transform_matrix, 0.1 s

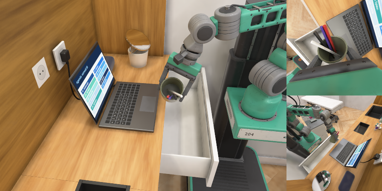R 204 -395 1013, 1 -30 -95, -29 -91 28, 82. Camera 897 -400 1522, -79 -11 -61, -14 99 -1
matrix: 0.957 -0.291 0.013 0.204 -0.274 -0.914 -0.299 -0.395 0.099 0.283 -0.954 1.013; gripper: 0.082

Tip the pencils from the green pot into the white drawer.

matrix: 0.969 -0.230 -0.086 0.157 -0.245 -0.935 -0.257 -0.367 -0.022 0.270 -0.963 0.994; gripper: 0.072
